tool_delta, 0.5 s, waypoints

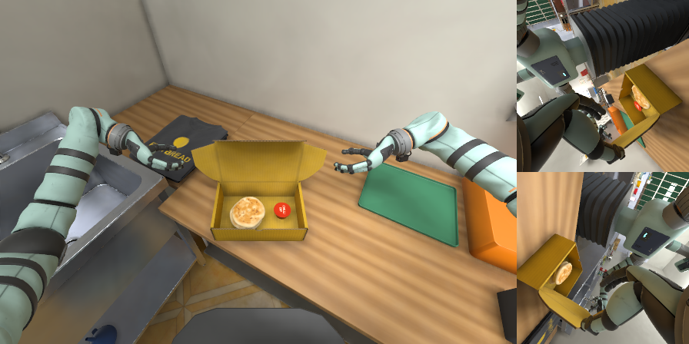R 223 388 382, -79 43 43, -50 -6 -87, 58, tips 13 4 105, 18 74 106, 3 75 105. L -220 388 394, 78 47 42, -48 1 88, 58, tips 13 -4 104, 18 -75 105, 4 -74 105. Base. Head 0 45. Camera 1431, 0 75 66, 100 0 0

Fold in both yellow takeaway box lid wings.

R499485570499505492501t500500500i499500500m500500500 L499505566501500502499t500500500i499500500m500500500 B500500500
